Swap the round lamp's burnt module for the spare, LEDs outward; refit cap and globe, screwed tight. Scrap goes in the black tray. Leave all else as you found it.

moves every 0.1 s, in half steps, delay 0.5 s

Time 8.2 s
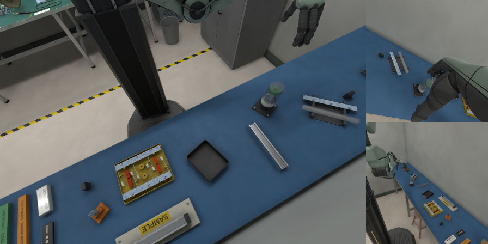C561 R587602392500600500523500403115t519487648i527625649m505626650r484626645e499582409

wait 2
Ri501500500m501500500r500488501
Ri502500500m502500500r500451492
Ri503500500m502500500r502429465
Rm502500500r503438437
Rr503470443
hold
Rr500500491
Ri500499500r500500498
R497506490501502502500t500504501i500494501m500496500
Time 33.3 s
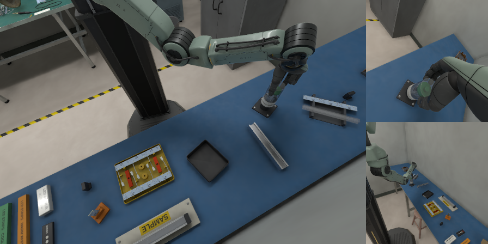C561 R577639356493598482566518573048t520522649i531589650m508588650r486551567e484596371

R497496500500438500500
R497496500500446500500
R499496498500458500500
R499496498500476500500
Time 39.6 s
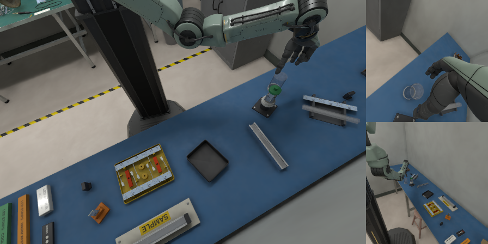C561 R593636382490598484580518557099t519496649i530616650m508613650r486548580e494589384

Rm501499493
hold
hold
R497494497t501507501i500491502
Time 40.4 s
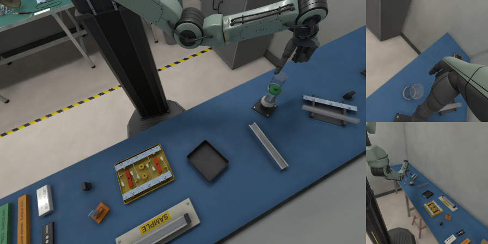C561 R593636382490598484580518557082t519487647i520625648m508552591r486548580e494589384

R490486482t500511500i500490500
R486486477503504500500t500511500i500489500
R485484476504506499500t500511500i500489500
R484484474503506497500t500510500i500489500
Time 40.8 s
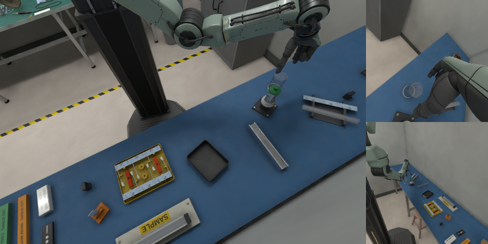C561 R592634381490598484580517557065t520498649i520612650m508552590r486548580e494589383

R483488473503506497500t500510500i500489500
R481496471505508496500t500510500i501489500
R480500467507508496500t500510500i500495500
R479502468507510496500t500508500i500496500
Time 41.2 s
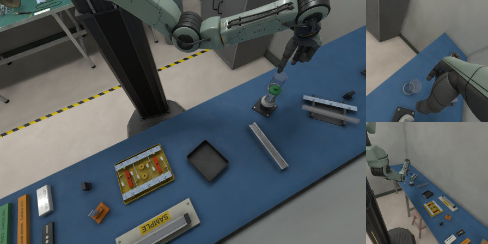C561 R590631377490599486582516555043t520513649i520597650m508552590r486548580e492591381

R480502467506510495500t500502499i500495499m500500499r500500499
R480502470506510495500t500499500i500499500r501500500
R481502471505510496500t500501500i500499500r500500501
R483502473505508496500t500505499i500496499r500500499
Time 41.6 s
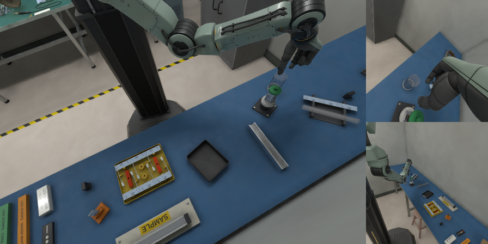C561 R586629371493599490585511551024t520525649i520584650m508552590r486548580e488594378

R484504474505508496500t500501500i500500501r499500500
R486502477505508496500t500501500i500499500
R486502480505506496500t501506499i501495499m500500498r500500499
R489500483502504496500t500500501i500501500m499500501r500500501
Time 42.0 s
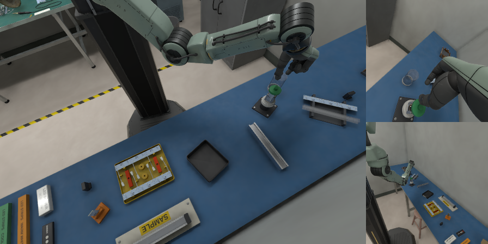C561 R582629364496600496589505545018t520529648i520580650m508552589r487548579e483599374

R493502488502504499500t500499500
R494502489502504499500
R492502491
R495500494502502499500
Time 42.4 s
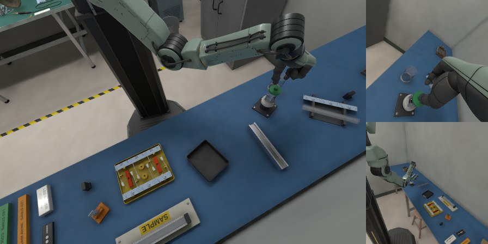C561 R578630359499600499592501540015t520531648i520579650m508552589r486548579e479602372

hold
hold
hold
hold
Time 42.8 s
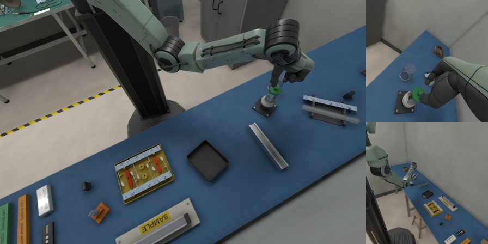C561 R577630356501600501593499537015t520532648i521580650m508552590r486548580e476604371

hold
R500500500
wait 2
R500514500t500503500i500497500
R497528500t500502500i500497499m500500499r500500499
R497530500t500506499i500493498m500500498r500500498
R500522500t500501500i500497500m501500500r501500500
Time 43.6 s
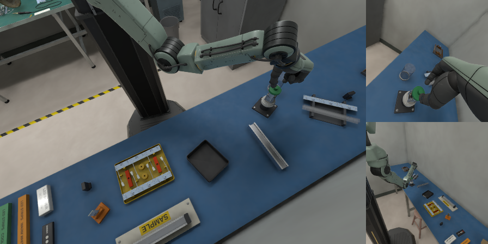C561 R576630356501600501593498536016t520531648i521580650m507552590r486548580e475604371

R500512500t500503501i500498501m500500501
R498506501i500499501m500500501r500500501
Rt500503500i501496500
Rt500505500i501495500
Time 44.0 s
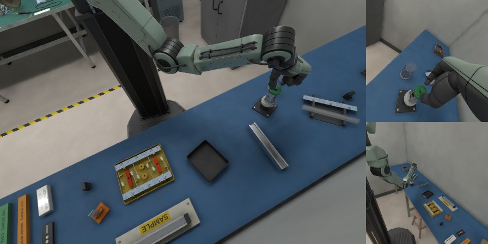C561 R576634356501600501593498536013t520533648i521578650m508552589r486548580e475605371

Rt500506500
Ri500495500
Rt500503499i500497499
Rt501506498i501493498m500500498r500500498
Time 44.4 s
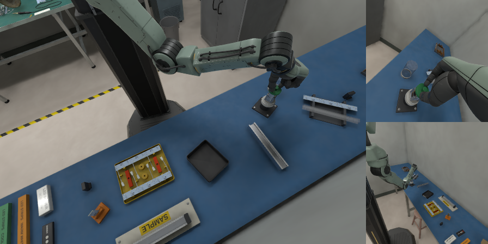C561 R576637356501600501593498536008t520536649i521575650m508552590r487548580e474606371

Rm500500496r500500496
Rt500510498i501491498
R500498500t500510497i501490497m500500496r500500496
R500482500t500511497i501489497m500500496r500500497
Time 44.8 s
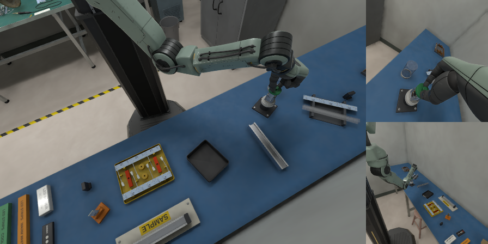C561 R576636356501600501593498536003t520540649i521571651m508552590r486548580e474606371

R503468495t501512496i502488496m500500496r500500497
R521466475500508500500t501513496i502487496m500500496r500501497
R538474452500516500500
R554488434500522500500t502514496i502486495m500500496r500501497
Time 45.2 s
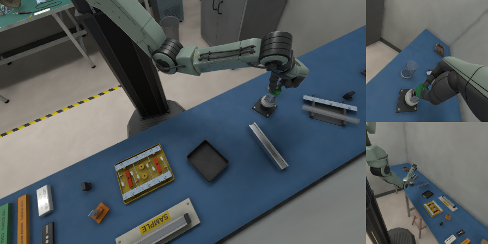C561 R576636356501600501593498536001t520541649i521570650m508552586r486548576e474606371

R564504424500526500500
R556530430499524498500m500500497r500501497
R545556444499518498500m500501497
R527582467499512498500
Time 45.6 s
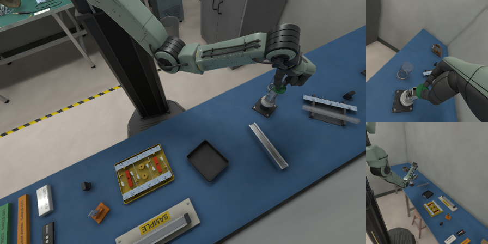C561 R579630352501600501595498532001t519541649i521569650m508553581r486549572e476603370

R511598485t502514496i502487496r500502499
R500606497497502497500
R499598498
R497580500
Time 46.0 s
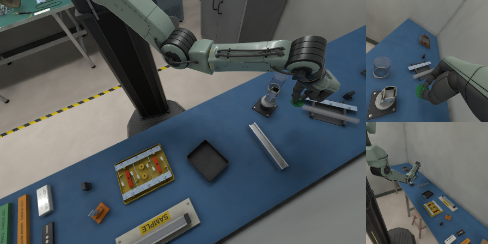C561 R592635337500600501599499516001t519541649i522569650m508553578r486550569e485592363

R498556501
R500538500
R500526500t502511497i502489496
R500512500t501504499i501496499
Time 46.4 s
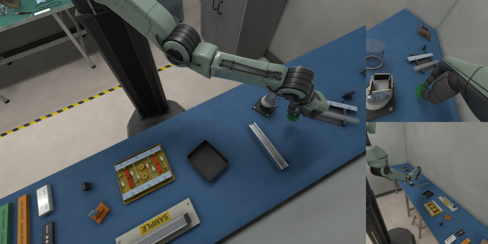C561 R594655334501600501599499512001t519541649i521569651m508554576r486552568e487589362

Rt500499500i500501500
hold
Rt500499500i500501500
Ri500501500
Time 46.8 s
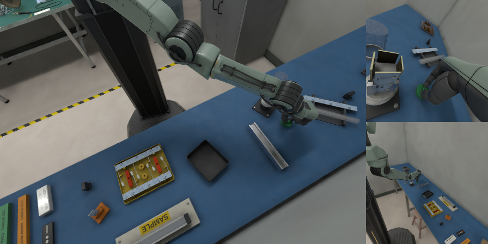C561 R594667334501600501599499512001t519541649i521569651m508554576r486552568e490585361

Rt500497500i499503500
Rt500493500i498508500m500500502r500499503
Rt500490500i498511499m500497505r500498506
R500500500t500493500i498511499m500499508r500499506
Rt500499500i499506499m500500505r500499506
R500488500i500499500m500500503r500499506
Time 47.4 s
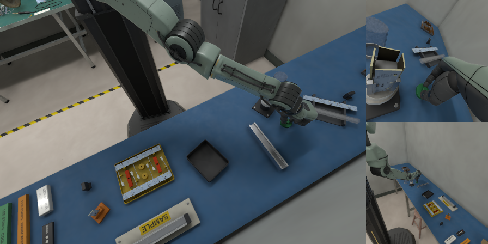C561 R594667334502600500599498512004t519539649i522571651m508554576r486552568e490585360

R500472500m500500503r500498505
R500450500t500505500i500499501m500500507
R500426500t500506500i500497500r500499502
R500412500i501493500
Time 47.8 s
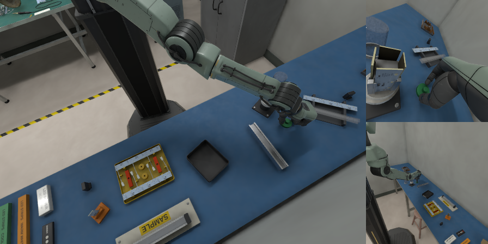C561 R594668334502600501599498512017t519531649i520582650m508552582r486551574e490585361

R500406500t500505500i501494500
R495410504500504500500t500505500i501495500
R489420512500514500500i500495500
R484436518497522500500t500503499i500496499r500500499
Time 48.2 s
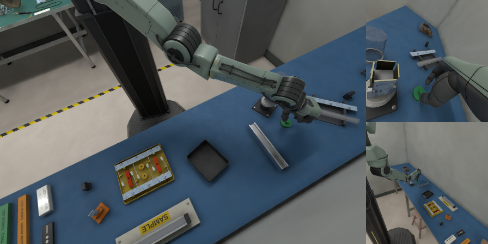C561 R594660334502600500599498512013t519534649i520581650m508552587r486549579e488588362

R477460529494532499500t501506498i501492498m500500497r500500497
R471484540493542498500t499500500i500499500m499500500r501500500
R465498545492550499500t500502500i500498500m500500499r501500500
R460500549490556501500t500506499i501495499m500500498r500501498
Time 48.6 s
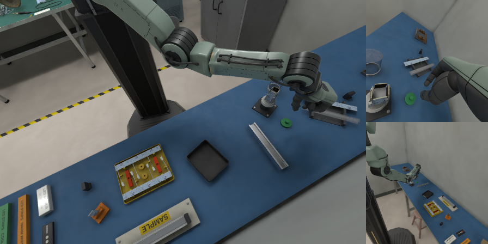C561 R594640334503600500600497509003t519541649i521574650m508552590r486548580e486591363

R458502553489560499500t500498500i500501500m500500501r499500501
R459504554487562500500
R463506552490558503500
R466506547491554505500
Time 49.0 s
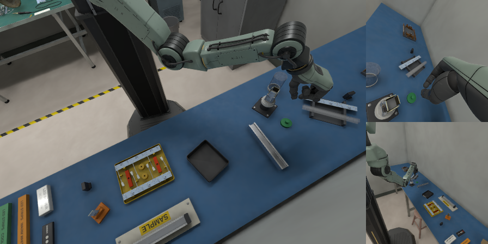C561 R588632341504600495598495482000t520544648i522569649m508552588r487548579e480601371

R474512535491542505500i500501501
R487520521494524502500
R495520509497510503500
hold
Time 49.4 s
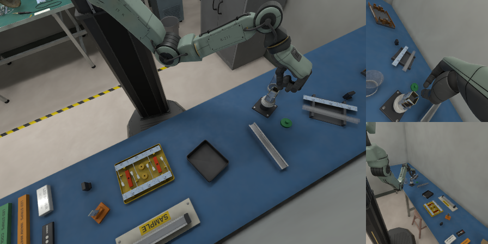C561 R579632352500599486581492441000t519543648i522569649m508552589r486548580e473609386

hold
hold
R500512503
R500524503
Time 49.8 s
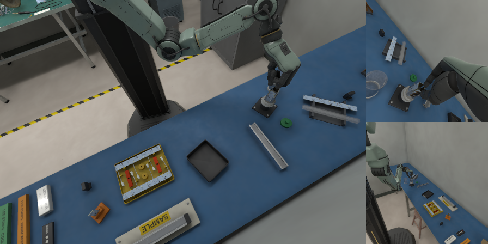C561 R574636358495598482563489423001t519542648i522571651m508552590r486548580e473610393

R498526501
R498522501t500501501i500497500
R498514501t500504501i500494500
R502506499i500494500
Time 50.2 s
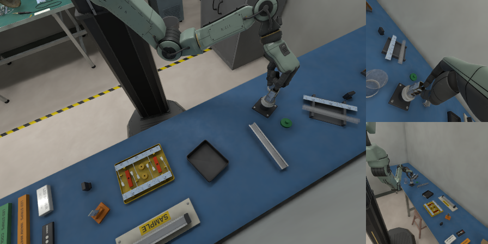C561 R574636358494598482562490423001t519542648i522571651m508552590r486548580e473610394

Rt500506500i501493500
Rt500503499i500497499
Rt501508497i502491497m500500499r500500499
Rt502516494i503483493m500500496r500500496
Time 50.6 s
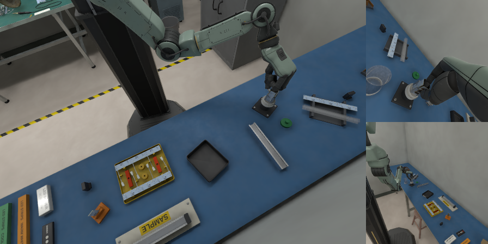C561 R573642359494598482563490423000t519542649i522570651m508552590r486548580e472611394

Rt503527488i504476488
Rt503528488i504476488m500500496r500500496
R497498503t504531487i505473487m500500496r500500497
R500486503t503529489r500500497
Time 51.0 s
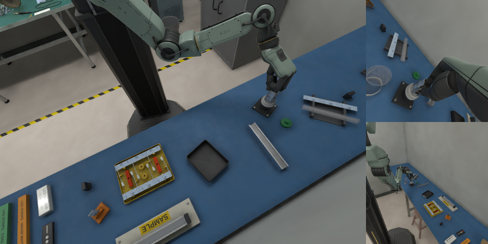C561 R574642358494598482563490423000t519547649i522564651m508552590r486548580e472611394

R501474502m500500496r500501497
R500456500i506470486m500500496r500501497
R497444500
R500430500i506470486m501500496r500501497
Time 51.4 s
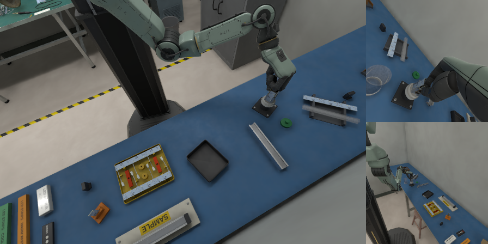C561 R573642358494598482562490423000t520549648i524562650m508552585r486548576e472611394

R499426498502502499500
R483432486503510497500
R463458468505522493500t505528488m500501498r500501498
R445482447507536489500
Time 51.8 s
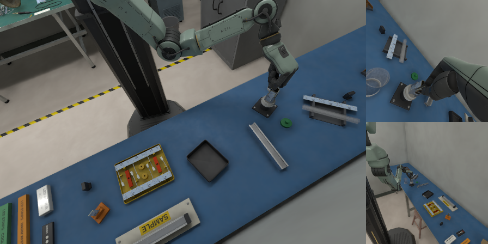C561 R574637358494598482563490423000t519550649i522563651m508553580r486549572e473610394

R430502431507546486500
R426516429506548482500
R424526431503548482500
R425532432502548483500
